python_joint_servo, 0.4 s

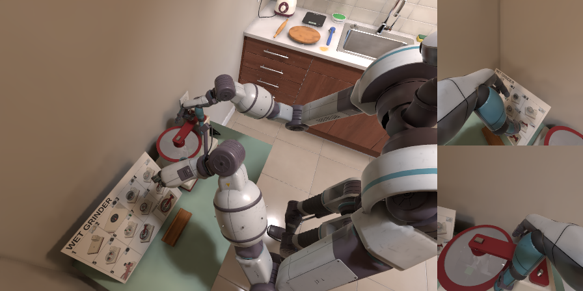R joints 35 20 -19 109 25 -80 43, 712 -99 234, 6 41 -91, 99 -13 0, 82, tips 24 -12 152, 22 127 154, 8 54 92. L joints 33 25 -18 132 -1 -106 88, 636 213 364, 49 -30 -82, -55 -84 -2, 45, tips 21 -13 153, 21 -103 155, 9 -54 93. Torso joints 551. Base. Camera 384 512 1030, 16 -56 -81, -94 -34 4
right.servo_j([0.608, 0.351, -0.338, 1.903, 0.443, -1.391, 0.758])
right.gripper.move(0.082)
right.move_thumb(0.024, -0.012, 0.152)
right.move_index(0.022, 0.127, 0.154)
right.move_middle(0.008, 0.054, 0.092)
left.servo_j([0.574, 0.435, -0.309, 2.310, -0.013, -1.846, 1.537])
left.gripper.move(0.045)
left.move_thumb(0.021, -0.013, 0.153)
left.move_index(0.021, -0.103, 0.155)
left.move_middle(0.009, -0.054, 0.093)
torso.move(0.551)
base.move(0.000, 0.000, 0.000)

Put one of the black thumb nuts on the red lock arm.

right.servo_j([0.614, 0.351, -0.336, 1.907, 0.445, -1.401, 0.761])
right.gripper.move(0.077)
right.move_thumb(0.021, -0.005, 0.153)
right.move_index(0.021, 0.123, 0.154)
left.move_thumb(0.022, -0.013, 0.153)
left.move_index(0.022, -0.102, 0.155)
